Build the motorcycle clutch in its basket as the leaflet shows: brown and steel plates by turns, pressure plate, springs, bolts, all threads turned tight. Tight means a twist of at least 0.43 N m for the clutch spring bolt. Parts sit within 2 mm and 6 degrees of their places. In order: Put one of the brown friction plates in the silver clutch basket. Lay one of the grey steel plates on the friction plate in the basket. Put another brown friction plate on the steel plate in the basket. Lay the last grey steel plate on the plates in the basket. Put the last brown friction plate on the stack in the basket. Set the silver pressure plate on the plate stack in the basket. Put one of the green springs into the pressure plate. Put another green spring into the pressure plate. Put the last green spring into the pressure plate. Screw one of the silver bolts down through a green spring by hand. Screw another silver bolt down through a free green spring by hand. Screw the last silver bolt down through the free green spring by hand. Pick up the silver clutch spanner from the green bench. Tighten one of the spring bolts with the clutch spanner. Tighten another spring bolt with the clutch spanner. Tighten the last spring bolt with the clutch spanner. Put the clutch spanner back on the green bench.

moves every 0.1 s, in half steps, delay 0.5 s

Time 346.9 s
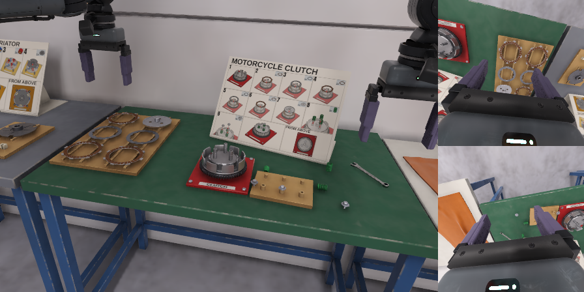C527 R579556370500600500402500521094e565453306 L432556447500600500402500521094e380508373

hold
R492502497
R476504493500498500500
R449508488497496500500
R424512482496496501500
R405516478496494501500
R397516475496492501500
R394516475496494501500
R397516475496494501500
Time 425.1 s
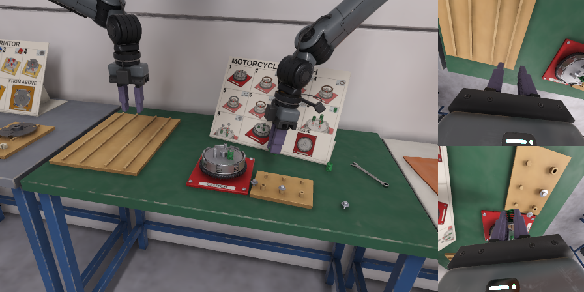C527 R539598439478597495515498401016e606475435 L442579459500600500599500487032e369484450

R486496506
hold
R500502500500500500500
hold
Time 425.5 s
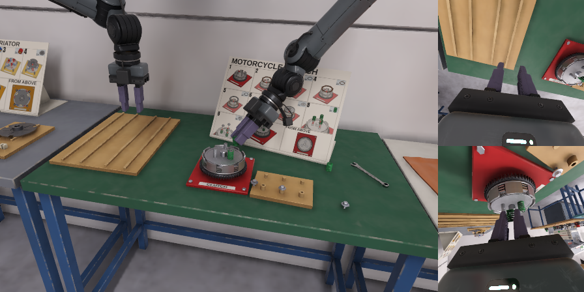C527 R516596448436572473539500408016e593484442 L442579459500600500599500487032e369484450

hold
hold
R500504500
R500508500
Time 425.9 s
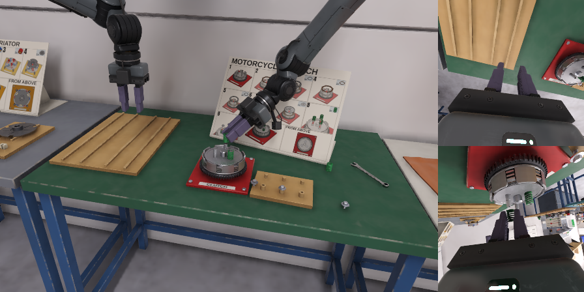C527 R510595450428559464545500411016e587486445 L442579459500600500599500487032e369484450

R499512499
R500512500
R500508500
R500504500
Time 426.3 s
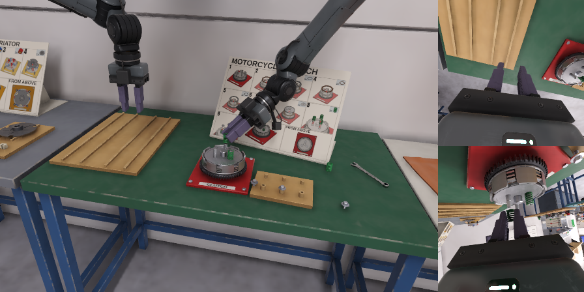C527 R509595450428559464545500411016e586486445 L442579459500600500599500487032e369484450

hold
hold
hold
R500510500
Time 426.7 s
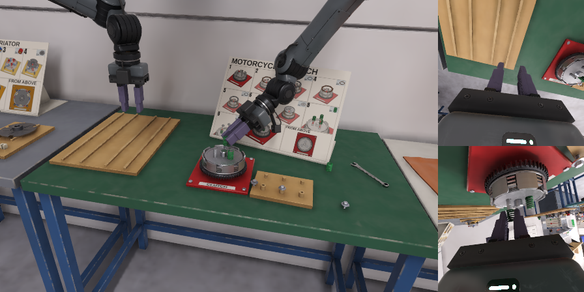C527 R509597450428559464545500411016e584488445 L442579459500600500599500487032e369484450

R500520500
R500524500
R500522500500500500512
R500512500
hold
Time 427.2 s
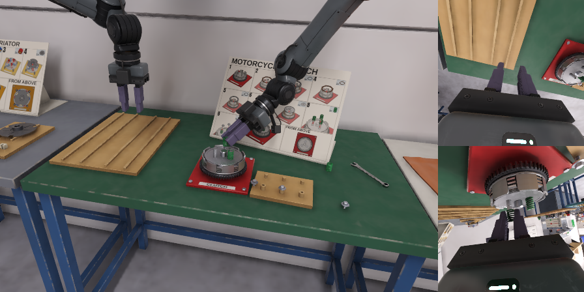C527 R509598450428559464545500411016e584488445 L442579459500600500599500487032e369484450

hold
hold
hold
hold
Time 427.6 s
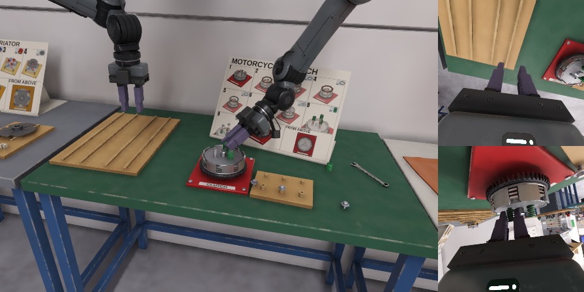C527 R509602450428559464545500411016e579491445 L442579459500600500599500487032e369484450

hold
R500488500
R500474500500500500504
R506464500501500499500
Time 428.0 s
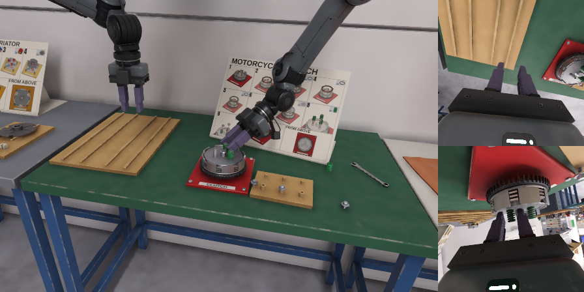C527 R509603450428559464545500411028e579491445 L442579459500600500599500487032e369484450

R514462500501498496500
R538482499506498489500
R568506501511498480500
R598520497516496470500
R619526498519496465500
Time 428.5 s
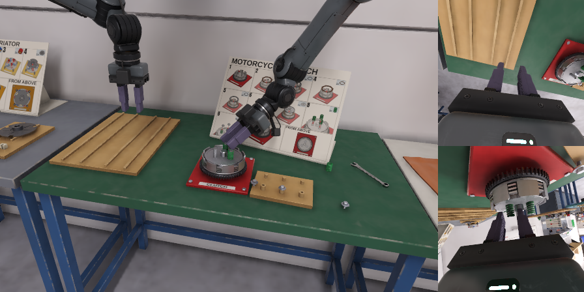C527 R510599450428559464545500411028e581489445 L442579459500600500599500487032e369484450

R629526500519496462500e551462486
R632526500520494461500e545462486
R630526501523494461500e541468479
R630524498523496461500e538474473
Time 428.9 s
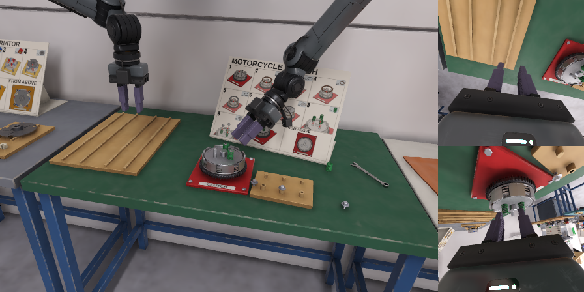C527 R521597449436569467546500411032e592484444 L442579459500600500599500487032e369484450

R630522498523496461500e534478472
R627522501523496463500e529484472
R612520502521496468500
R592516499517496472500
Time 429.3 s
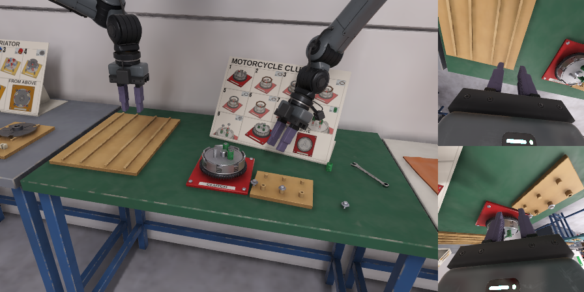C527 R549603450461589477550500413032e603476440 L442579459500600500599500487032e369484450

R557510500510498482500e510504476
R530506502506500492500e506506480
R511502500e503504489
hold
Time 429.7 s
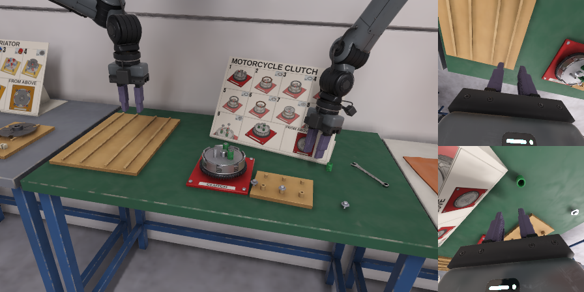C527 R578608449488599493552500415032e610471434 L442579459500600500599500487032e369484450

hold
hold
hold
hold
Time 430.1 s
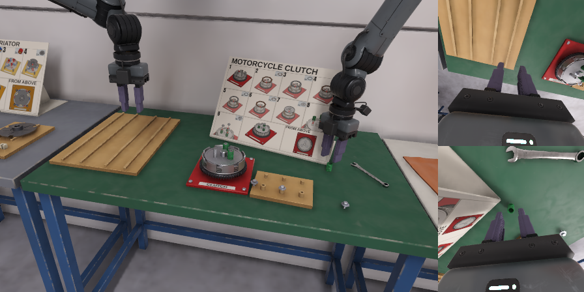C527 R589610449500600500554500416032e613471429 L442579459500600500599500487032e369484450

hold
R499500499
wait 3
R500512503500500500492
R500522503
R501526501
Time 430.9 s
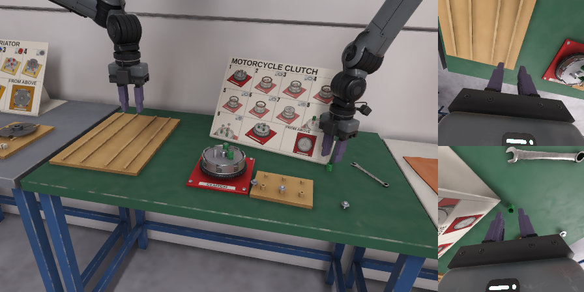C527 R589609449499600500554500416032e613471429 L442579459500600500599500487032e369484450

R503526500
R500518500
R500510500
hold
hold
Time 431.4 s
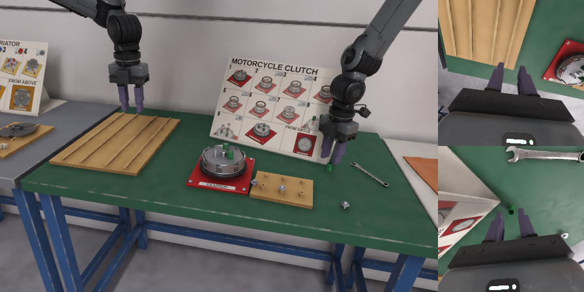C527 R588612450499600500554500416032e611473429 L442579459500600500599500487032e369484450

R500500500499500499476
hold
hold
hold
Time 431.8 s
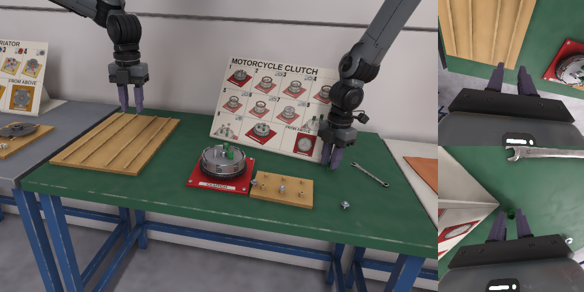C527 R589616450499600500554500416024e609476430 L442579459500600500599500487032e369484450

hold
hold
hold
hold
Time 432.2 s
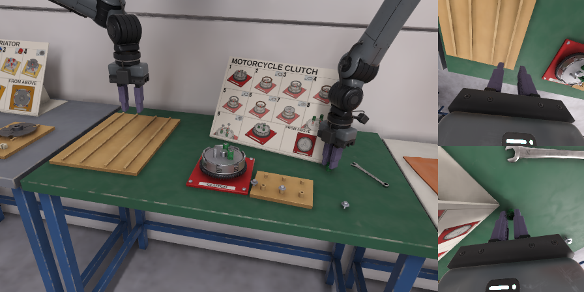C527 R589616450500600500554500416016e609476430 L442579459500600500599500487032e369484450

R501500499
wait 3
R500488500
R497472500
R489450500
R476434498
R451428495
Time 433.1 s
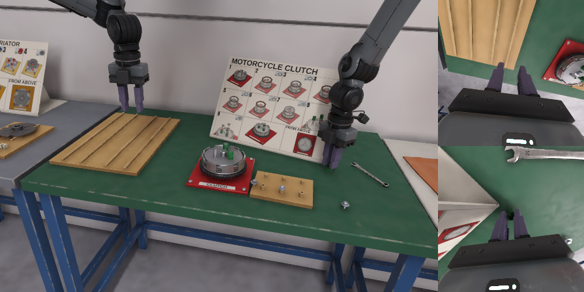C527 R589616450500600500554500416016e609476430 L442579459500600500599500487032e369484450

R425430492e517470503
R405448492e498492516
R400470492e483514522
R395488491e469530528
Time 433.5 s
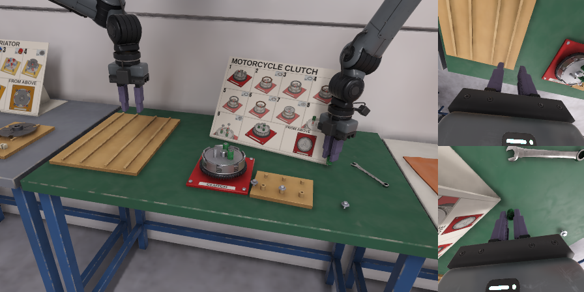C527 R587608449500600500554500416016e612471429 L442579459500600500599500487032e369484450

R395496491e459538532
R397500489e453540532
R398500491e447542532
R397500489e443544531
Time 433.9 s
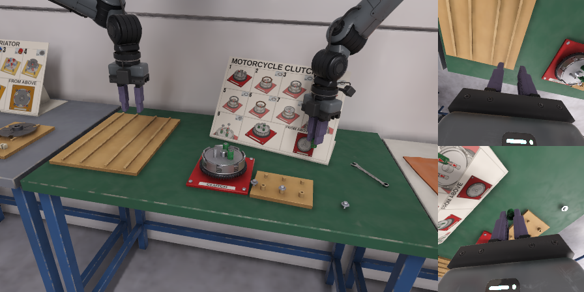C527 R570595448500600500554500416016e616465429 L442579459500600500599500487032e369484450

R397500489e438546528
R398500491e433546524
R398500491e428544521
R398500491e424542516
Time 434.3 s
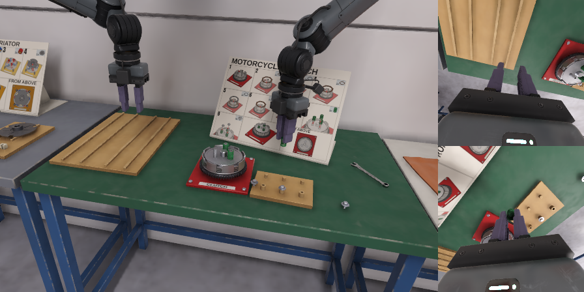C527 R548594446500600500554500416016e608473436 L442579459500600500599500487032e369484450

R402500489e422538512
R418500491
R438500494
R466500497
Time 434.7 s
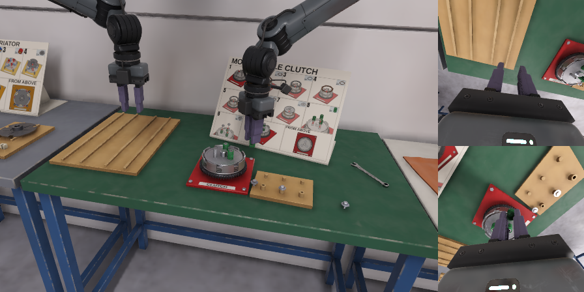C527 R525594444500600500554500416016e594483442 L442579459500600500599500487032e369484450

R486500500
R496500499
hold
hold
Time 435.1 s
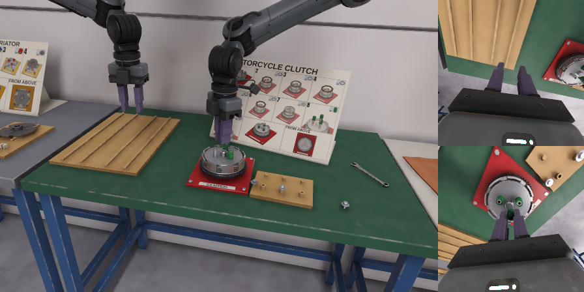C527 R505594442500600499554500416016e577492444 L442579459500600500599500487032e369484450

hold
hold
R500504503
R500508503
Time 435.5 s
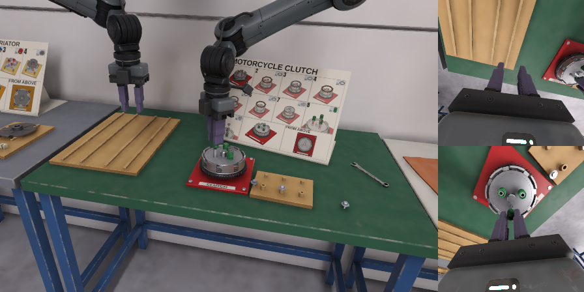C527 R502594441500600500554500416016e573494444 L442579459500600500599500487032e369484450

R499512501
R500512500
hold
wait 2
R501512501
